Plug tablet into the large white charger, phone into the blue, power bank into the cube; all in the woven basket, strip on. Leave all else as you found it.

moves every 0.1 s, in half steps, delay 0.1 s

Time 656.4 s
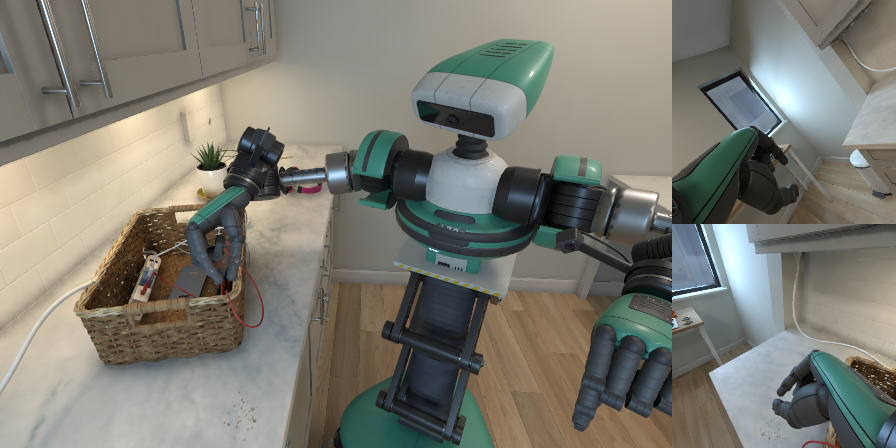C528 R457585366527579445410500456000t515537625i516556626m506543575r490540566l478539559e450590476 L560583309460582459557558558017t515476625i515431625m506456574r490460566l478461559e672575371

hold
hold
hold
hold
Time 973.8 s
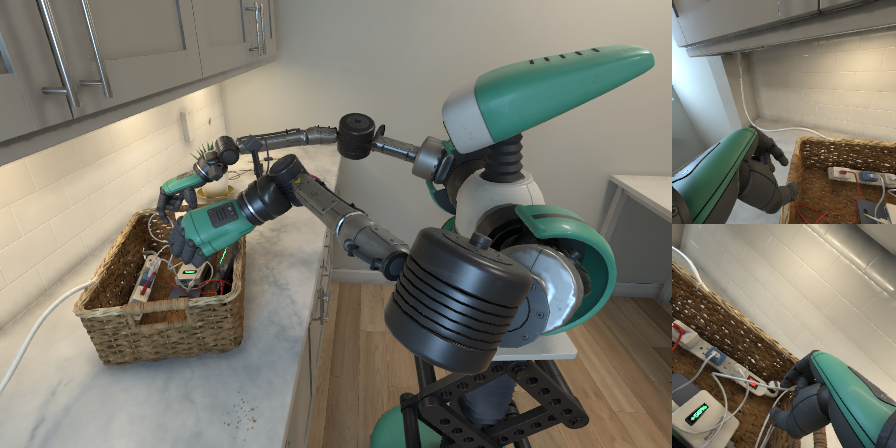C528 R399609461479598495405479478015t515526624i515569625m507543574r490540566l478539559e512564496 L437585385450581531574520565014t515474624i515433625m506456574r490459566l479460559e523550313

R509444500
R508438503
R508440503
R507440501
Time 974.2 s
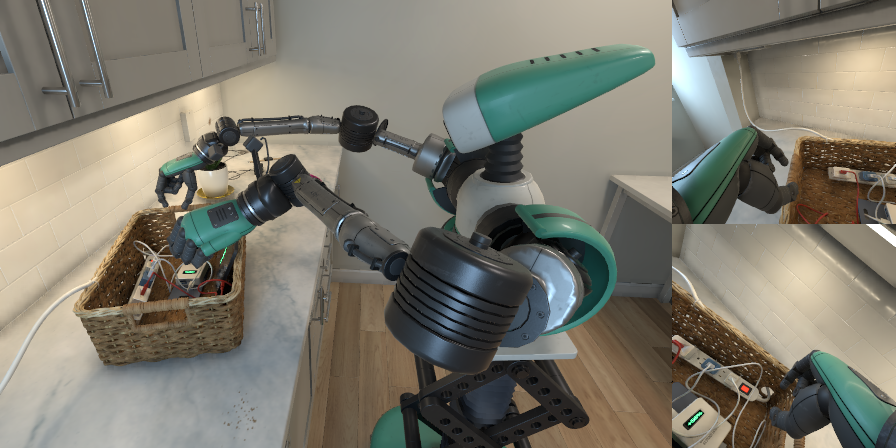C528 R400599461479598495405479478015t515526624i515569625m507543574r490540566l478539559e513560497 L437585385450581531574520565014t515474624i515433625m506456574r490459566l479460559e523551313

R508448498
R506456499
R503476501
hold
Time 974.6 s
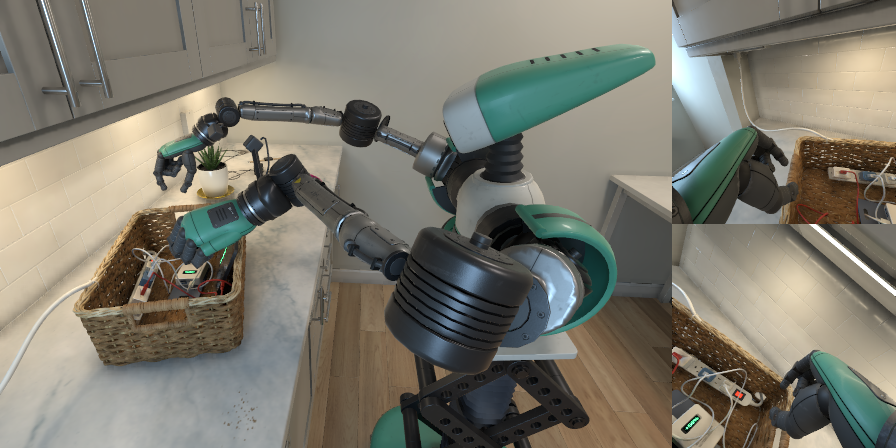C528 R401588461479598496405479478015t515526624i515569625m507543574r490540566l478539559e514557496 L437585385450581531574520565014t515474624i515433625m506456574r490459566l479460559e523551314

hold
hold
R512496525489506496500e512492521 L504498485505504497500
R521496550477512493500 L507500468508508494500
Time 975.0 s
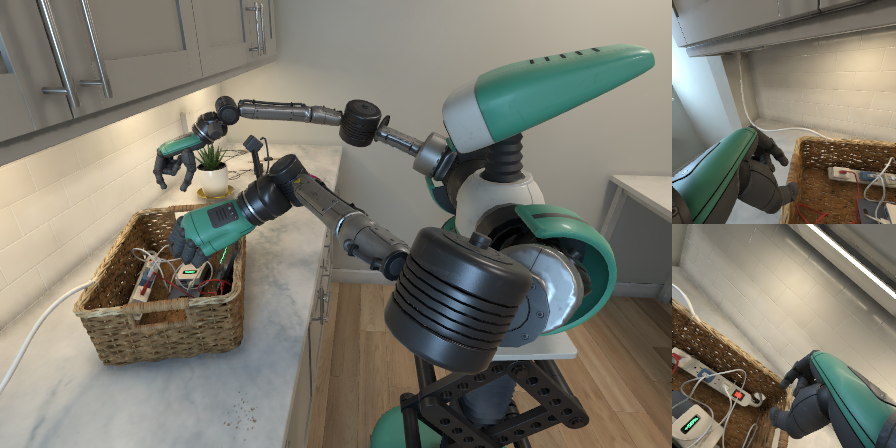C528 R401588461480598495405479479015t515526624i515569625m507543574r490540566l478539559e514557496 L437585385451581532574520564014t515474624i515433625m506456574r490459566l479460559e523551314

R525494563472516493500 L509500463510510493500
R525494563472514493500 L509498463508510494500
R523496564472514493500 L508500461508510494500
R522498562472516491500 L506500462510510493500
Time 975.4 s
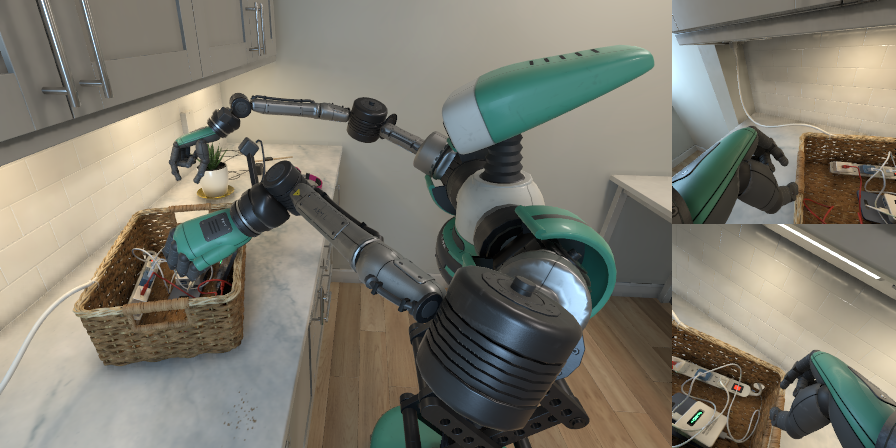C528 R406587474483596478402481493015t515526624i515569625m507543574r490540566l478539559e519557506 L439585377457581540579512560014t515474624i515433625m506456574r490459566l479460559e529555306

R524498562472516491500 L507500464510510493500
R526498561472514491500e527508540 L506500462510510493500
R524498562472514493500 L508500461510510493500
R522496558475514494500 L507500464508510494500
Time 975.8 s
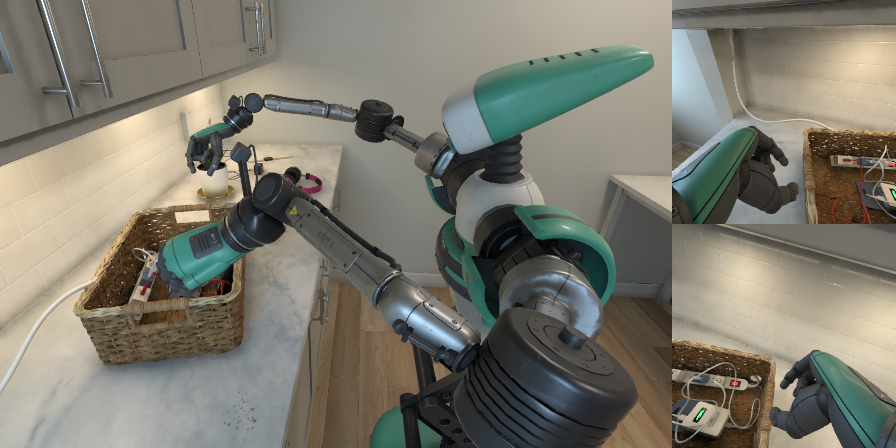C528 R412587488485589458401488510015t515526624i515569625m507543574r490540566l478540559e527560518 L441585369465579550584503554014t515474624i515433625m506456574r490459566l479460559e538562297

R515500537484508494500 L505500478505506496500
L501500493
hold
hold
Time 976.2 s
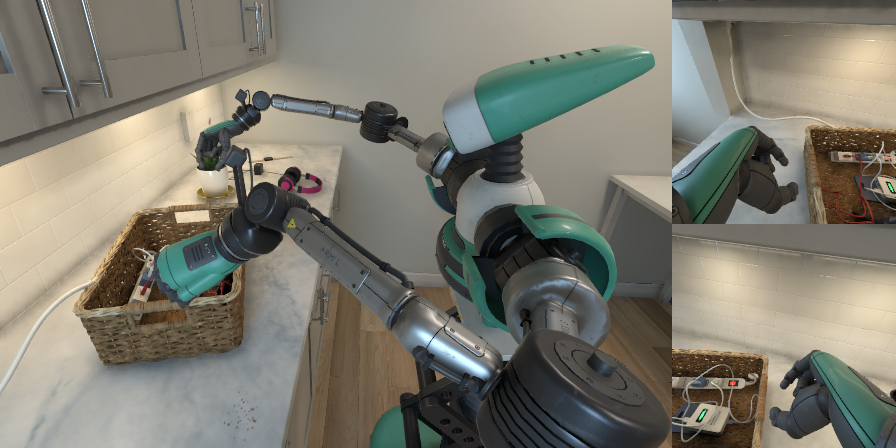C528 R414587492486587452401491514015t515526624i515569625m507543574r490540566l478539559e528561520 L442585366468579553586500552014t515474624i515433625m506456574r490459566l479460559e540564296

hold
hold
L503498501
hold
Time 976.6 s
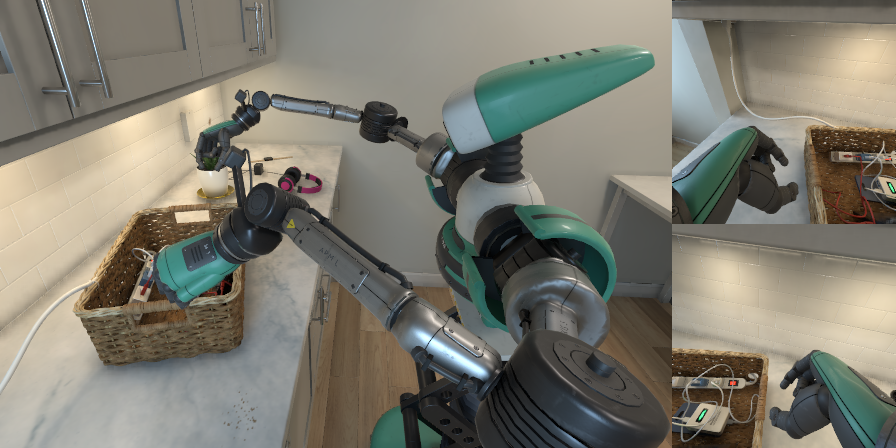C528 R414587492486587452401491514015t515526624i515569625m507543574r490540566l478539559e528561520 L442585366468579553586500552014t515474624i515433625m506456574r490459566l479460559e540564296

L503500501
hold
hold
hold
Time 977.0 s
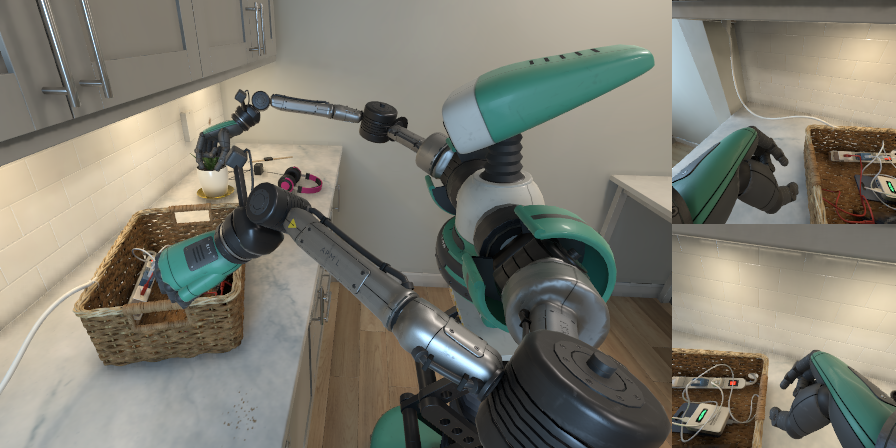C528 R414587492486587452401491514015t515526624i515569625m507543574r490540566l478540559e528561520 L442585366468579553586500552014t515474624i515433625m506456574r490459566l479460559e540564296

Rt500499501i500501501
Rt500491502i499510502
Rt500478502i499524502
Rt500469499i500532498 L500498500
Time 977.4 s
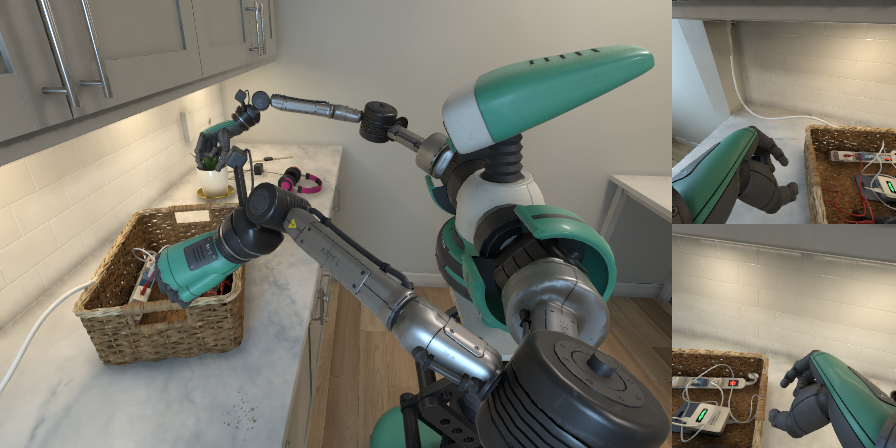C528 R414587492486587452401491514030t515517626i514580628m507543574r490540566l478540559e528561520 L442585366468579553586500552014t515474624i515433625m506456574r490459566l479460559e540564296

Rt500471497i501526496
hold
hold
hold
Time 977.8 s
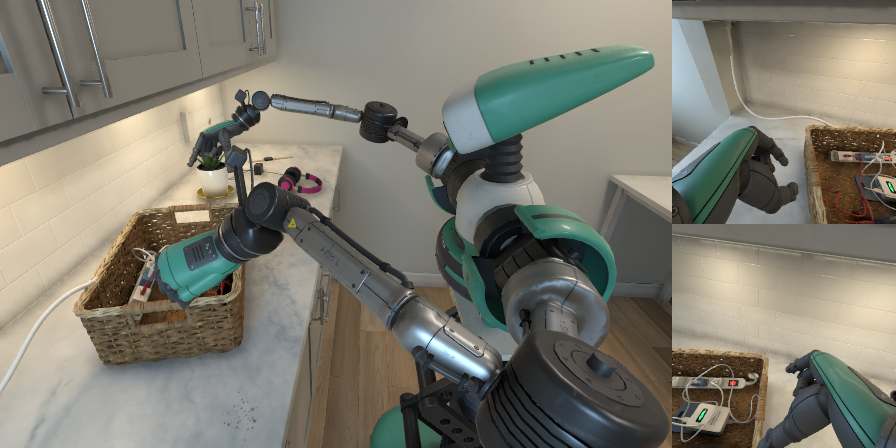C528 R414587492486587452401491514069t515489623i515602625m507543574r490540566l478540559e528561520 L442585366468579553586500552014t515474624i515433625m506456574r490459566l479460559e540564296

hold
hold
hold
hold
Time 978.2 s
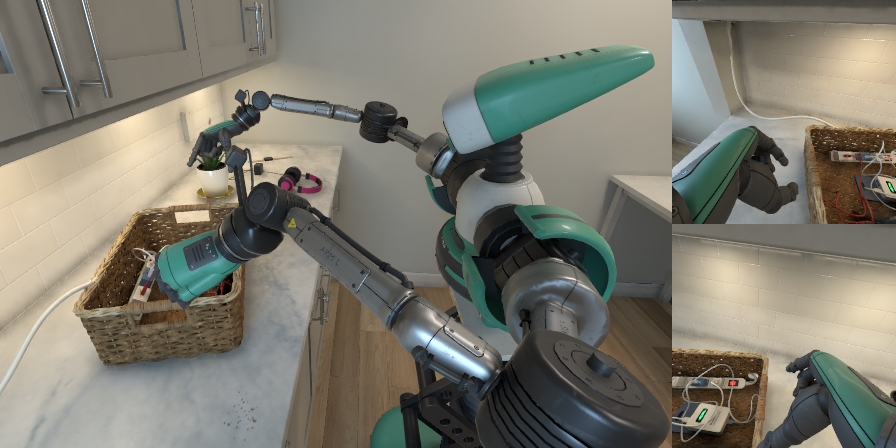C528 R414587492486587452401491514070t515488623i515602625m507543574r490540566l478540559e528561520 L442585366468579553586500552014t515474624i515433625m506456574r490459566l479460559e540564296

hold
hold
hold
hold
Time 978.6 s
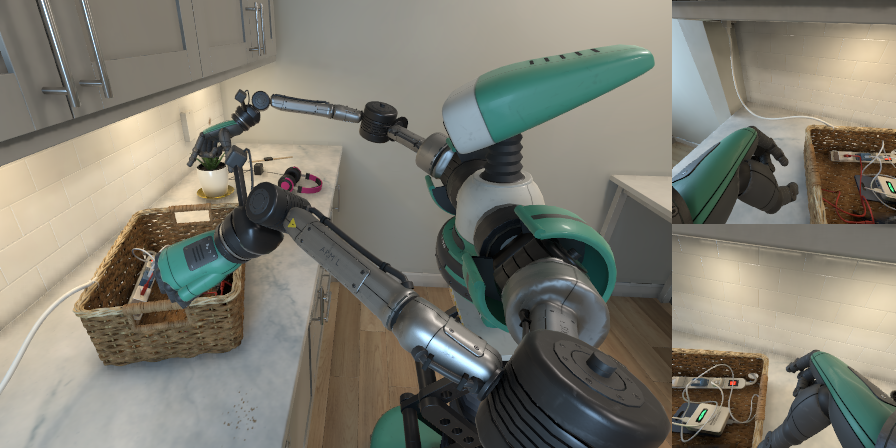C528 R414587492486587452401491514070t515488623i515602625m507543574r490540566l478539559e528561520 L442585366468579553586500552014t515474624i515433625m506456574r490459566l479460559e540564296

R527508529502510499500t500507501i499498500
R553520561505520496500t500512501i499492500
R565524578506524495500t500515500i500489500
R564524576506524495500t500512496e570502547
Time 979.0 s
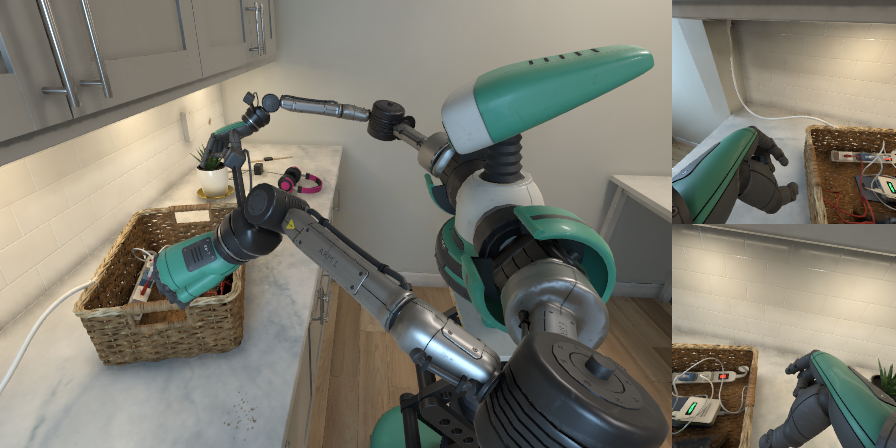C528 R422590502482588457403493525054t515499624i515593626m507543574r490540566l478540559e538562529 L442585366468579553586500552014t515474624i515433625m506456574r490459566l479460559e540564296

R563524574506524495500t500512489i500491491e568504541
R562524572506524493500t501512484i501488484e565510536
R561524573506524493500t501509487i501489484e561516531
R561526575506522495500t501511492i501491490
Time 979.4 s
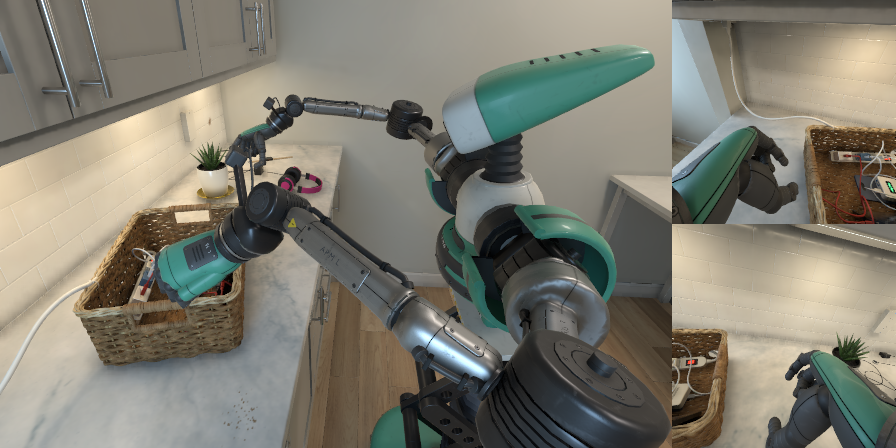C528 R434595517479590463408495540033t516513612i516580614m507543574r490540566l478540559e550563535 L442585366468579553586500552014t515474624i515433625m506456574r490459566l479460559e540564296

R563524574506522495500t501511497i501490497
R563524574506524493500t500506499i501491499
R561524573506524493500t501504500i501495500
R561524573508522494500t500501500
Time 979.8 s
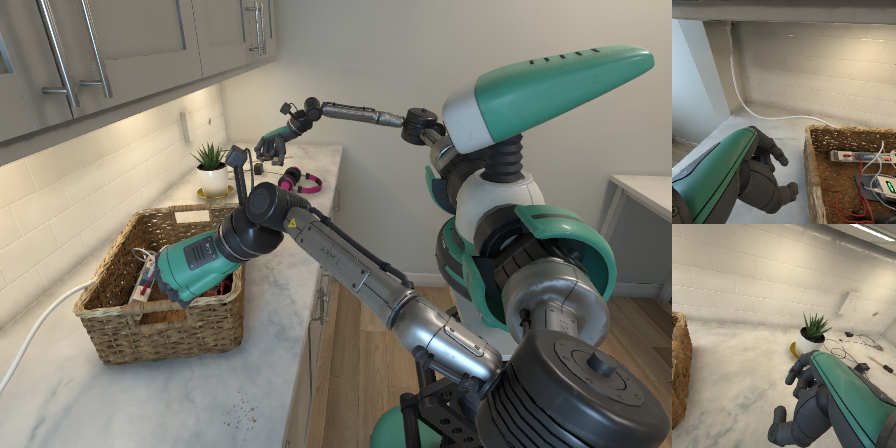C528 R448601535476593472418496557017t517524607i517569608m507543574r490540566l478540559e565571542 L442585366468579553586500552014t515474624i515433625m506456574r490459566l479460559e540564296

R562524572508522494500t500499499i501497499m500500499r500500499l501500500
R563526574506524493500i500497500m500500501l501500501
R561526575506524493500t500503500i500498500
R561526575506524495500m500500501
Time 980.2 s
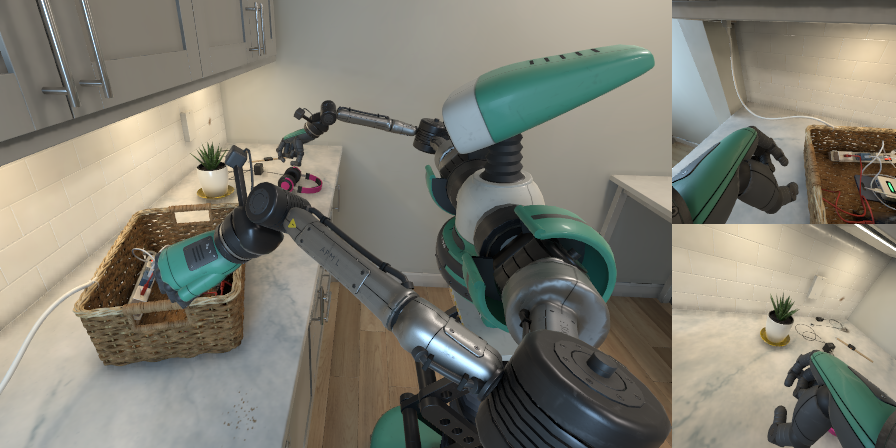C528 R462606551476595481428496570016t517524606i517566608m507543574r490540566l479539560e576579544 L442585366468579553586500552014t515474624i515433625m506456574r490459566l479460559e540564296

R561524573506524495500
R558524568506522495500t500501499i500497499m500500499l500500499
R537514542505514496500t501501500i500499500m499500500l500499500
Rt500502499i500497499m500500499
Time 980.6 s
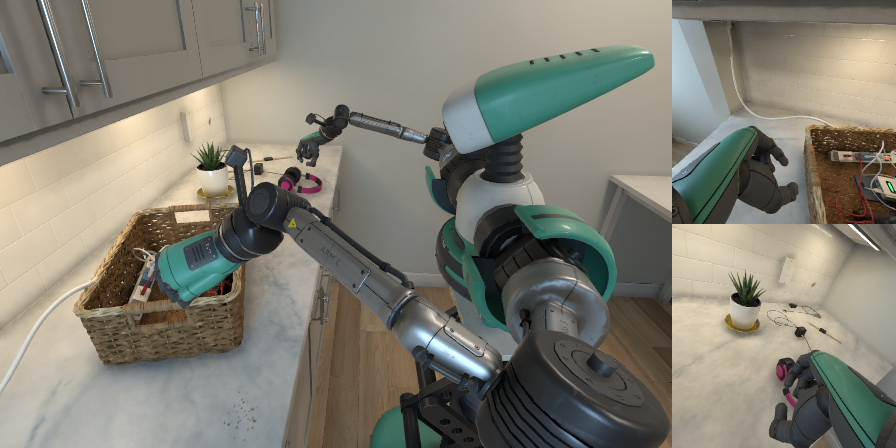C528 R473610565476596488439495579012t517527606i518565607m506543574r490540566l479539559e583584543 L442585366468579553586500552014t515474624i515433625m506456574r490459566l479460559e540564296

R500500500t500501500i500501500m500500501r500500501
R497500499
hold
B501495500
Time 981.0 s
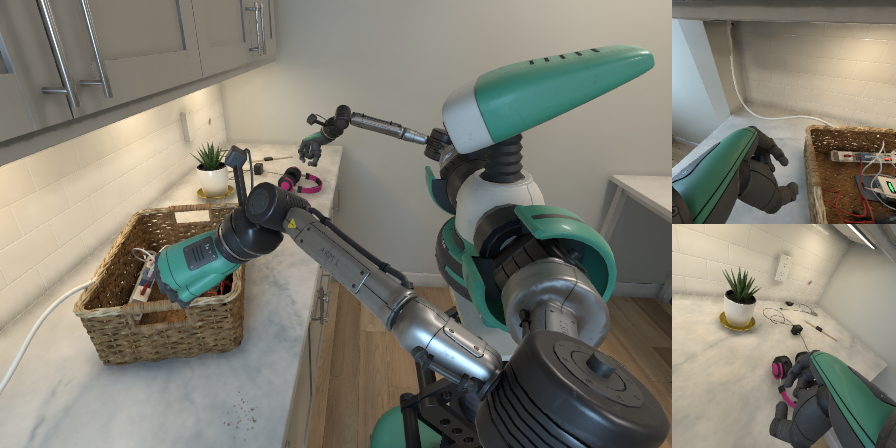C528 R473610565476597489439495579011t517528606i518565607m506543575r490540566l479539560e583584543 L442585366468579553586500552014t515474624i515433625m506456574r490459566l479460559e540564296

B504485500
B507473500
Rm500500499 B510463500
B512454500
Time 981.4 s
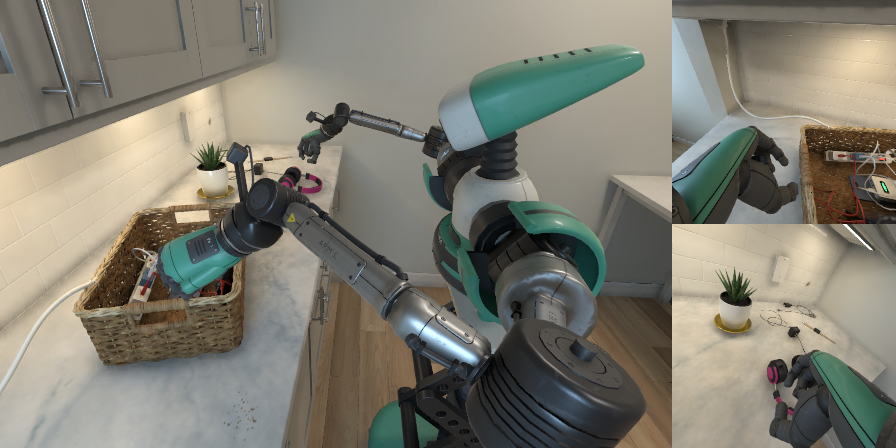C528 R471610574476597489439494579011t517528606i518566607m506543575r490540566l479539560e581584553 L440585375468578553586500552014t515474624i515433625m506456574r490459566l479460559e538564306

B514446499
B515440499
B516437500
B517435500
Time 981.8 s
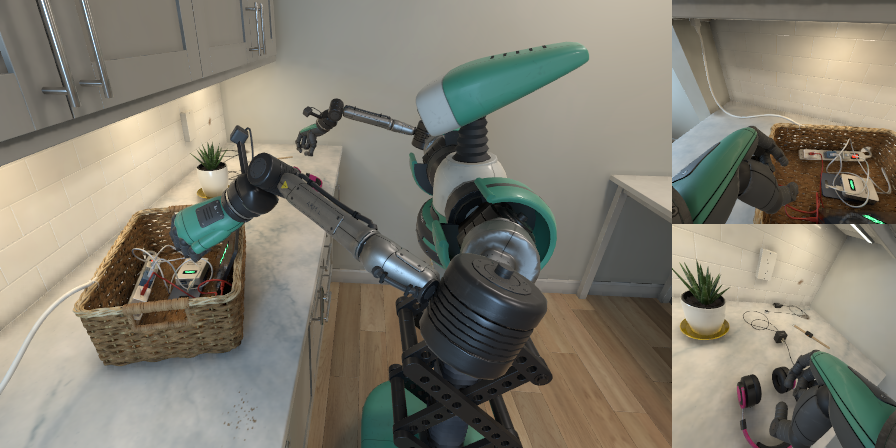C528 R467610596476597489440495579011t517528606i518566607m506543574r490540566l479539560e578584572 L436585398468579553586500552014t515474624i515433625m506456574r490459566l479460559e534564324

B517435500
B517436500
B516440500
B514445499
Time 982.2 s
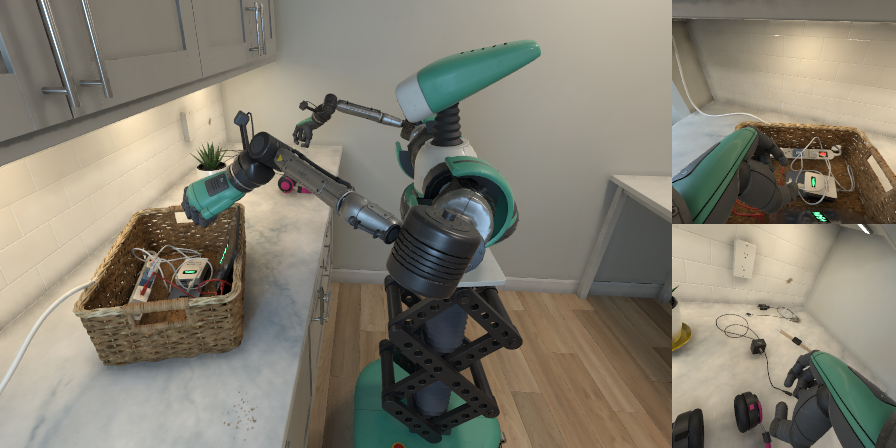C528 R461611628477597488440495579011t517528606i518566607m506543574r490540566l479539560e571584606 L430585430468579553586500552014t515474624i515433625m506456574r490459566l479460559e528564359

B512452499
B510461500
B507471500
B504482500
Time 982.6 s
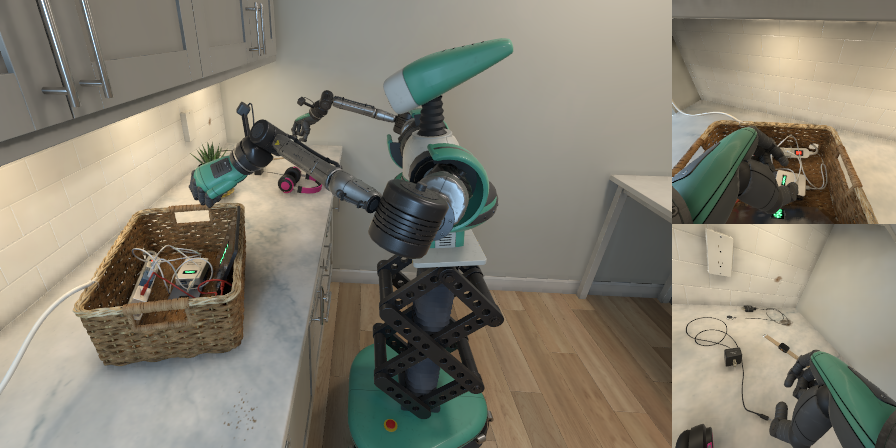C528 R458611646477596488440495580011t517528606i518566607m506543574r490540566l479539560e568584624 L427585448468579552586500552014t515474624i515433625m506456574r490459566l479460559e524564376

B502492500
hold
hold
hold
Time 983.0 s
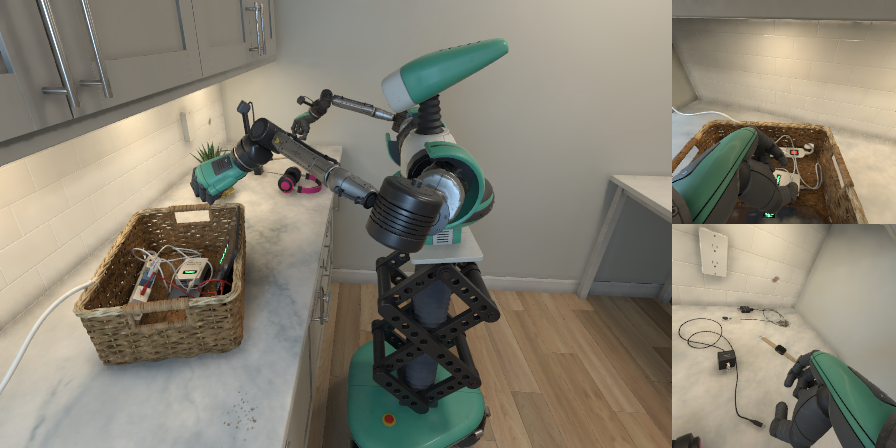C528 R458610647476597488440495580011t517528606i518566607m506543574r490540566l479539560e568584626 L427585449468579553586500552014t515474624i515433625m506456574r490459566l479460559e524564378

hold
hold
R502540504t500501500i500499500
R503576501500498500500t501504499i501496499m500500499r500501498l500501499
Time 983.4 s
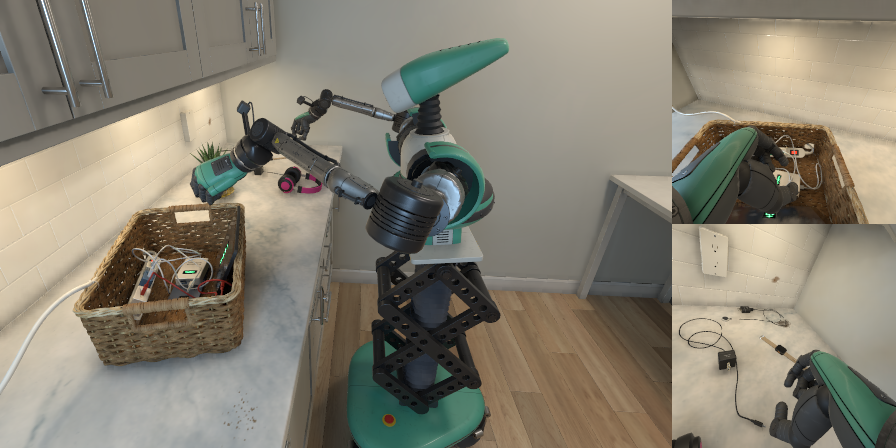C528 R458613648477597489440495580011t517528606i518565607m506543574r490540566l479539560e568585626 L426585449468579553586500552014t515474624i515433625m506456574r490459566l479460559e524564378

R505596502500496500500t500501500i500499500m500501500r500501500
R506596504t501504499i501496499m500500499r500501498l500501498
R504596505500498500500t500499501i499501501m500500501r500500501l500500501
R504588505498496501500
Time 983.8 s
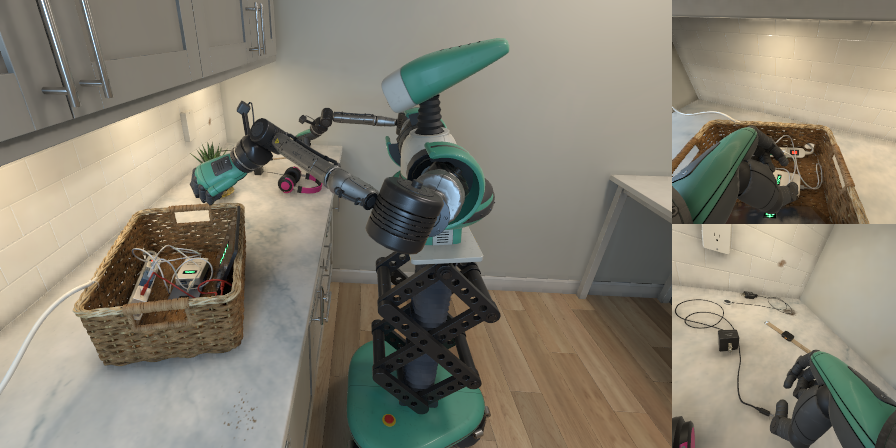C528 R459631648477597488438495578007t518531606i518563607m506544573r490541565l479540558e571586625 L427585449468579553586500552014t515474624i515433625m506456574r490459566l479460559e524564378

R503554501
R502518499501500502500
hold
hold
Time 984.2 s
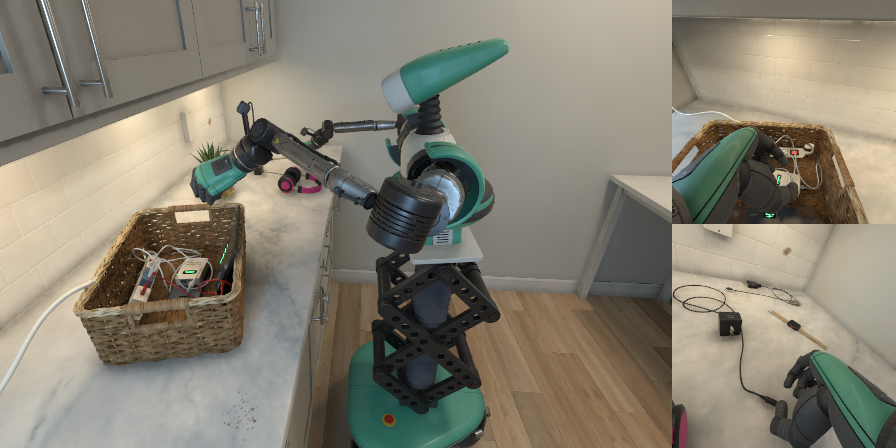C528 R459641648477596487437495577009t517530607i518564608m506543574r490540566l479539560e571587625 L427585449468579553586500552014t515474624i515433625m506456574r490459566l479460559e524564378

R492520493
R485542487
R488540488
R496522495500502500500
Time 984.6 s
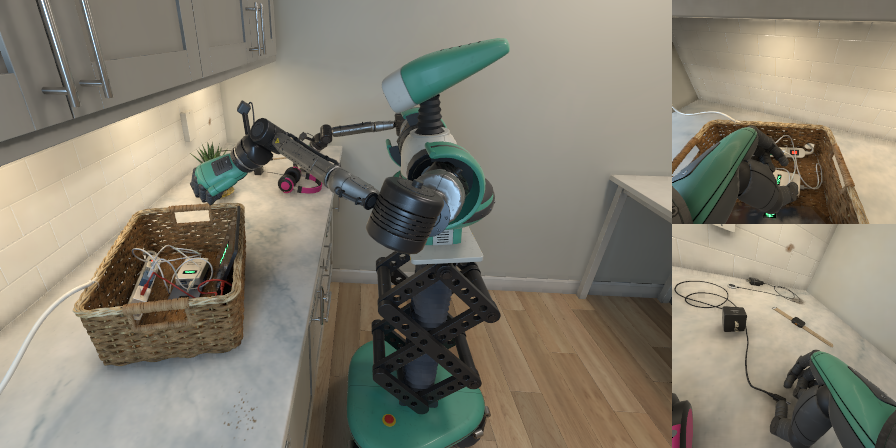C528 R457647646477596487437495577009t517530607i518564608m506543574r490540566l479539560e568585626 L426585449468579553586500552014t515474624i515433625m506456574r490459566l479460559e524564378

R501512497
R502510499
R503510501
R501508502
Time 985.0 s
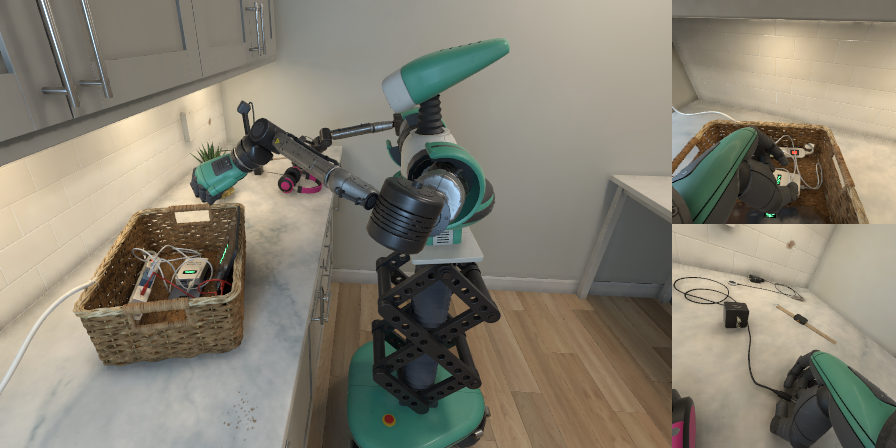C528 R457649646476596487437495578008t518531605i518564608m506543574r490540566l479539560e568585626 L427585449468579553586500552014t515474624i515433625m506456574r490459566l479460559e524564378

hold
hold
R501504502t499501502i500497500
R501502502t500504501i501495500
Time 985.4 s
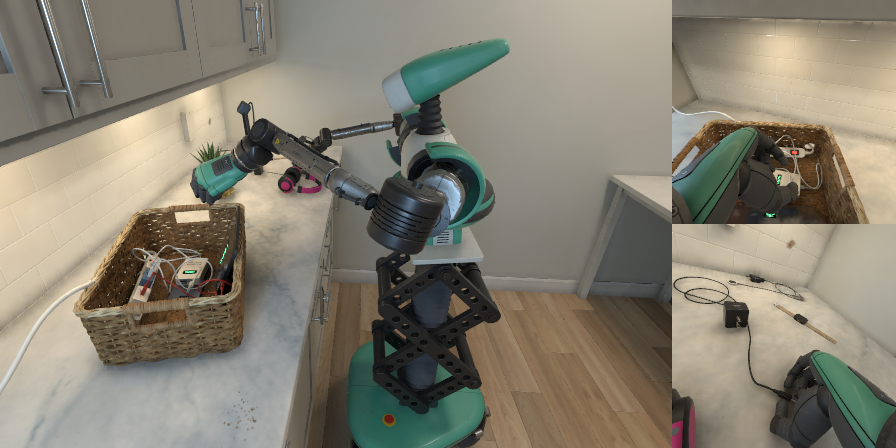C528 R457649646476596487437495578008t518531605i518564608m506543574r490540566l479539560e568585626 L427585449468579553586500552014t515474624i515433625m506456574r490459566l479460559e524564378

Ri501495500
Ri501495500
Rt499502500i500495500
Ri500495500
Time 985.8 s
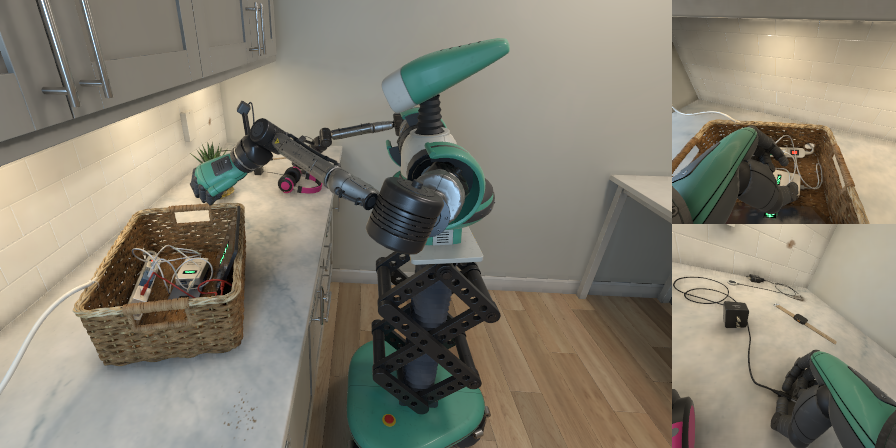C528 R457649646476596487437495578001t518534606i519558608m506543574r490540566l479539560e568585626 L427585449468579553586500552014t515474624i515433625m506456574r490459566l479460559e524564378

Rt499502501i500495500
Rt499498500i500499499
R500500504t500501499i501498498m500500499r500500499l500500499
R497490517500508500500t500503498i501496497m500500497r500500497l500500497
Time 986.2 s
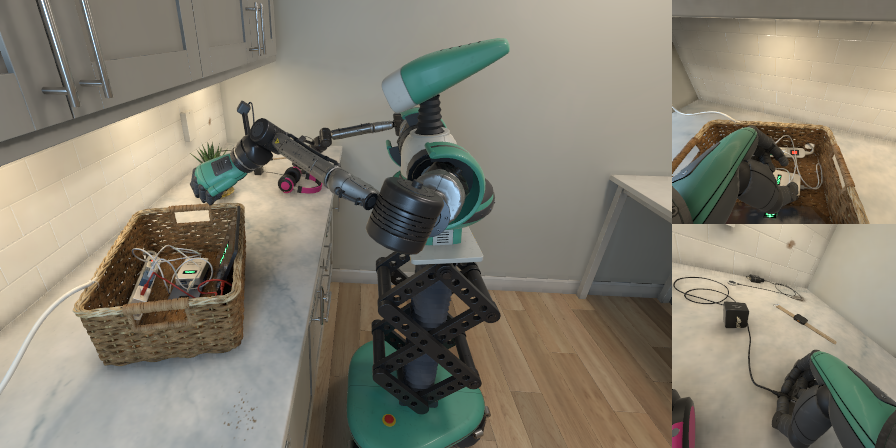C528 R457649646476596487437495578000t518534606i519555608m506543574r490540566l478539560e568585626 L427585449468579553586500552014t515474624i515433625m506456574r490459566l479460559e524564378

R490478531500518500500t500505498i501495497l501500497
R484474541500526500500m500500497r500500497
R480480542500530500500t500503499i500497499m500500497r500500497l501501498
R474488539500534500500t500502499m500500497l500500498
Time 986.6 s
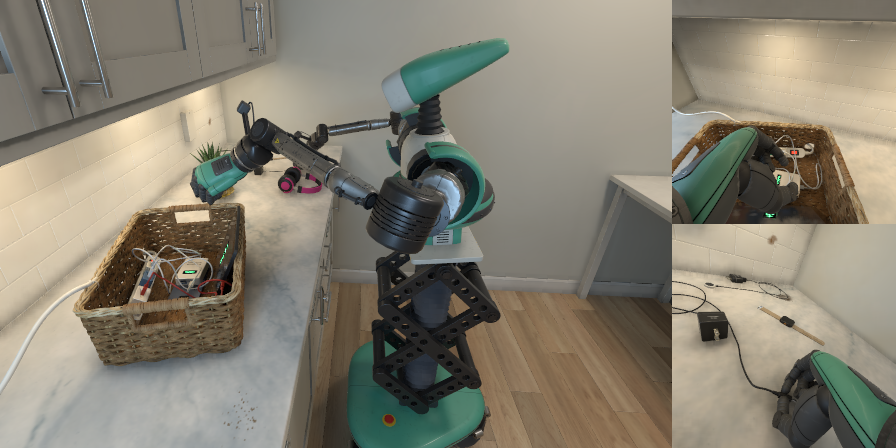C528 R455645653475596491449495586000t518535605i519555608m507543571r490540563l479539557e565584626 L427585449468579553586500552014t515474624i515433625m506456574r490459566l479460559e524564378

R469496534500536500500m500500497r500500497l500500498
R468498530499536498500m500500497r499501498l500500498
R467500529499534498500m500501498
R463502524500534500500l500501499
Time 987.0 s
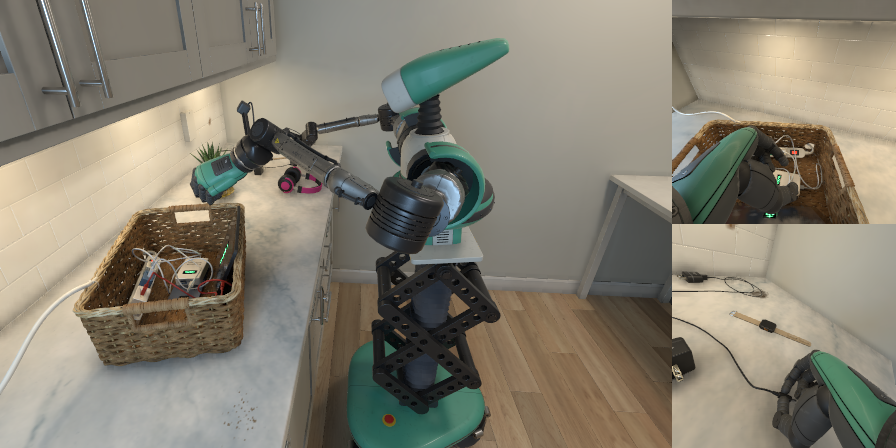C528 R447644661474596498476496597000t517535605i519555608m507544567r490541560l479540554e549578625 L426585449468579553586500552014t515474624i515433625m506456574r490459566l479460559e524564378

R460506519502534499500
R454510510502530499500t501503499r500501499
R454514501500522500500i501496498m500500499
R470516496500512500500t501504499m500500498r500501498l500501499
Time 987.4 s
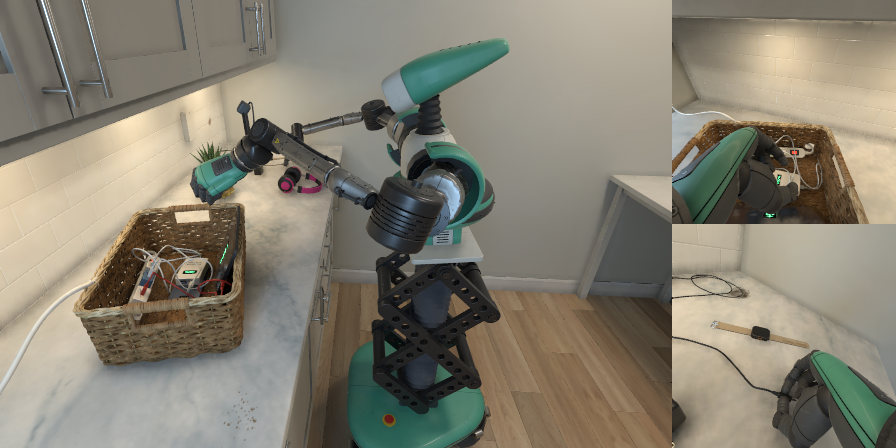C528 R438646664474596504496495600000t518535606i519554608m507544566r490542559l478541554e533577619 L426585449468579553586500552014t515474624i515433625m506456574r490459566l479460559e524564378

R490514498r500501498l500501498
R501510502t500502500i500498499l500500499
R503506501t500502499m500500501r500500501l501499500
Rl501499501
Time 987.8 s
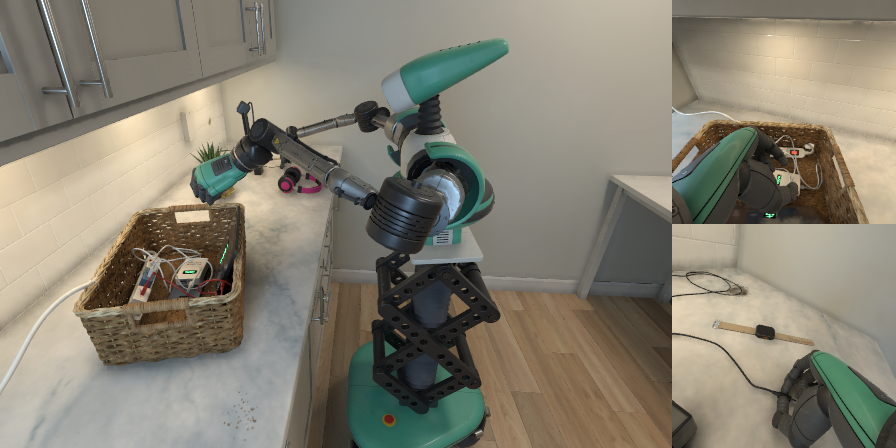C528 R437648664474596504498495600000t518535606i519555608m507544565r490542558l478541552e530578618 L427585449468579553586500552014t515474624i515433625m506456574r490459566l479460559e524564378

R500502500m500500502
R500502500
hold
hold
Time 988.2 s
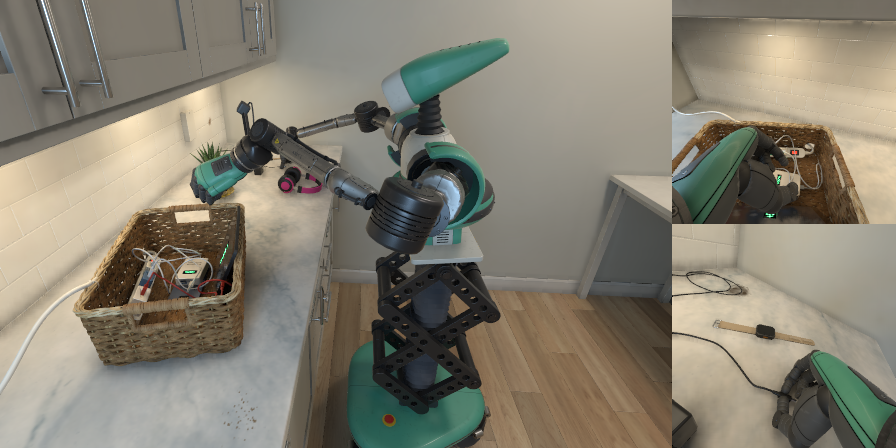C528 R437649664474596504498495600000t518535605i519555608m507544566r490542559l479541553e530578618 L427585449468579553586500552014t515474624i515433625m506456574r490459566l479460559e524564378

Rt500501500i500499500
Rt500499500i500501500
Rt500498500
Rt500497500i500502500
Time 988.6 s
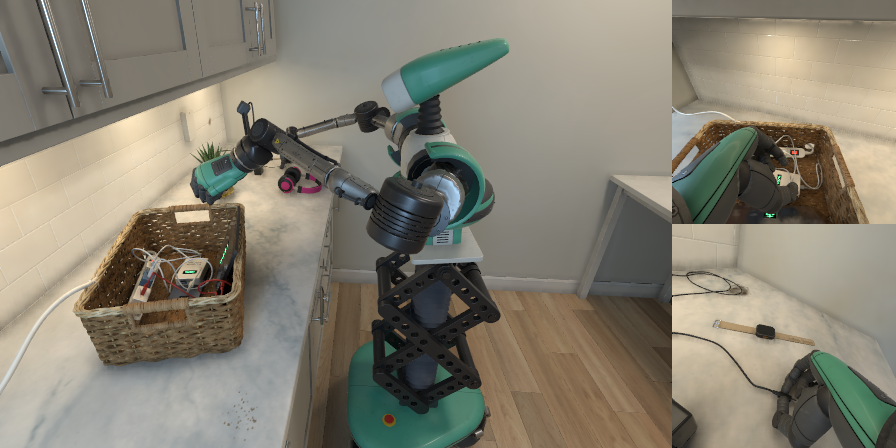C528 R437649664474596504498495600000t518535605i519556608m507544566r490542559l479541553e530578618 L427585449468579553586500552014t515474624i515433625m506456574r490459566l479460559e524564378

Rt500497500i500503500
Rt500493501i499508500m500500501r500500501l500500501
Rt499491503i498511500m500499504r500498503
Rt499491502i498510499m500499505r500499505l500499502
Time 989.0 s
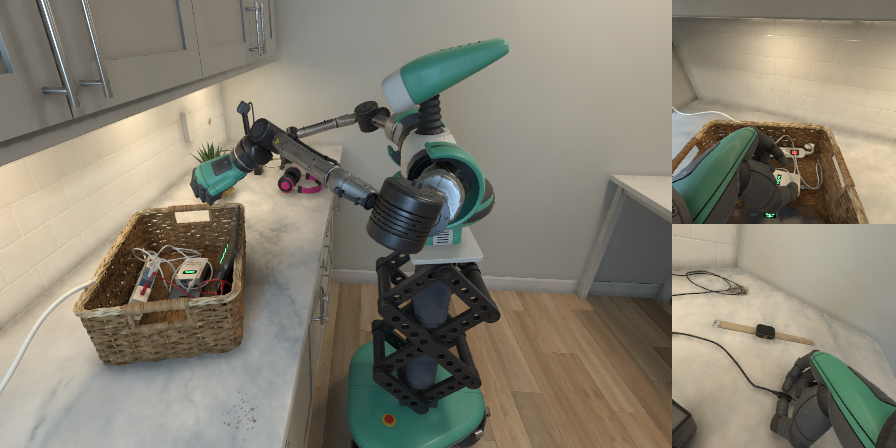C528 R437649664474596504498495600006t518531605i518561608m507544567r490542559l478541554e530578618 L427585449468579553586500552014t515474624i515433625m506456574r490459566l479460559e524564378

Rt499493502i499503500m500500505r500499505
Rt499494501i500499500m500500504r500500504l500500502
Rl500500502
Rt499497501
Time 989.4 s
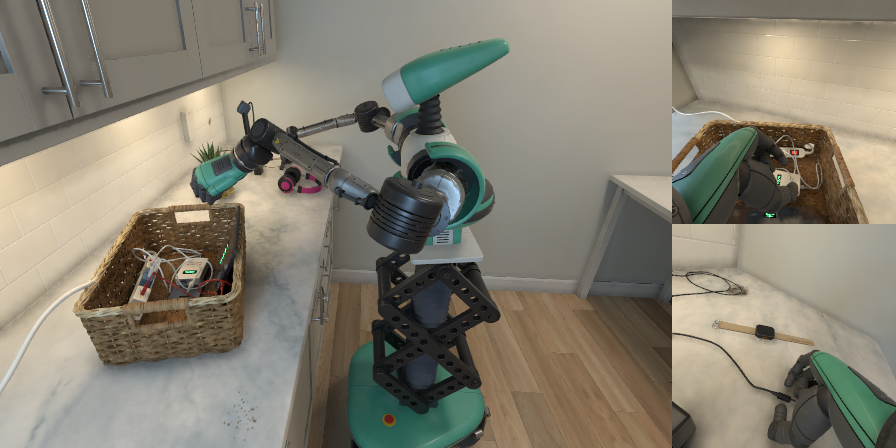C528 R437648664474596504498495600015t518525606i517566608m507544573r490541565l478540556e530578618 L427585449468579553586500552014t515474624i515433625m506456574r490459566l479460559e524564378

Rt499498502l500500502
hold
Rl500500502
Rt499499501
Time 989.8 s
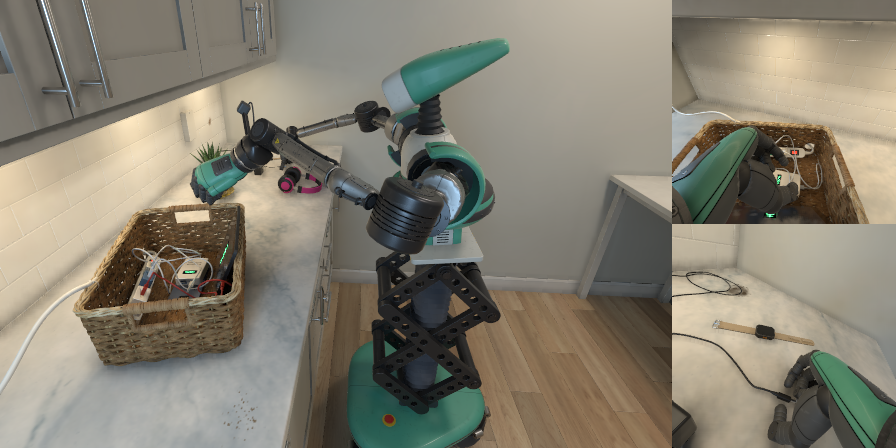C528 R437648664474596504498495600014t517525606i517565608m507543574r490541565l478540558e530578618 L427585449468579553586500552014t515474624i515433625m506456574r490459566l479460559e524564378

R499502498t498493501i499505500l501500501 Lt500503500i500497500
R499494498t496486502i499511500r500500501l501499501 Lt500509500i500491500
R500482500t496482503i499511500 L502498499t500514500i500486500
R500456500t497485502 L515496489t500515500i500484500
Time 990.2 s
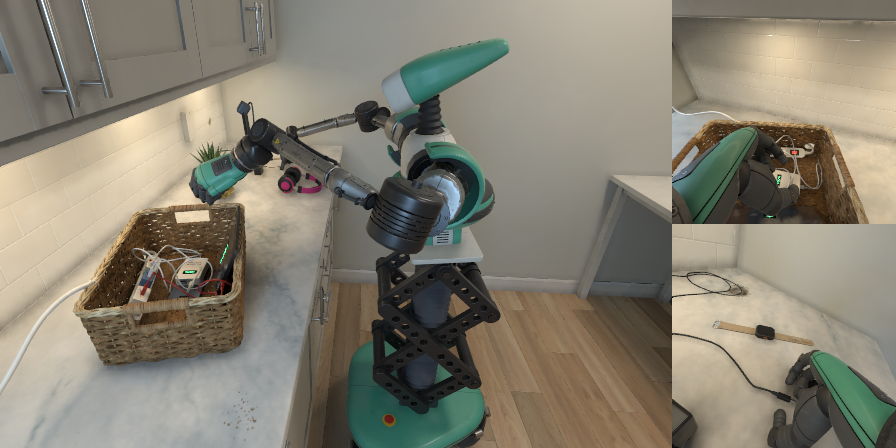C528 R437647664474597504498495600031t514513608i516575608m507543574r490540566l479539560e531578618 L427585449468579553586500552025t515481625i515425625m506456574r490459566l479460559e524564378

R502432499t501500499 L528492480t500511500
R511416490500494504500t503507498 L537490474
R520412482500488509500t503509498 L537490474
R534422473501480513500t501505499 L537490474
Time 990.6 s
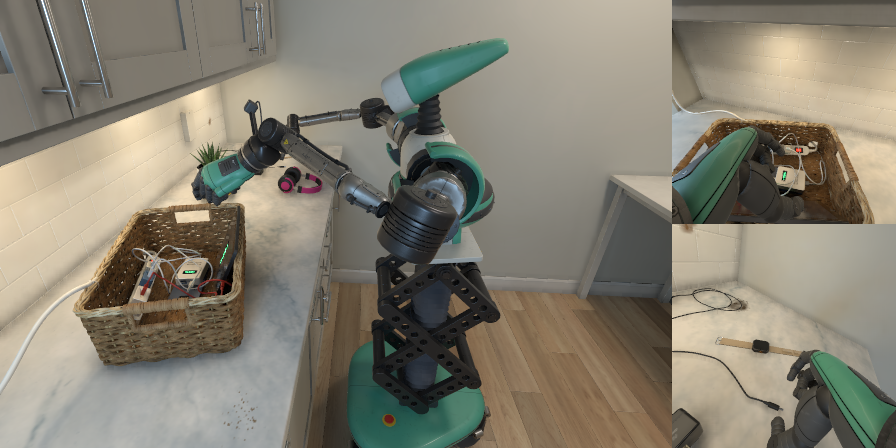C528 R438633663472596503496495600032t515513608i516577608m507543574r490540566l479539560e535575620 L432584445468579553586500552041t515492625i515414625m506456574r490459566l479460559e529567375

R541436465500474515500 L535490475
R546446461499470516500 L535492475
R545446459499470518500 L536492477
R545448459499470518500 L535490475
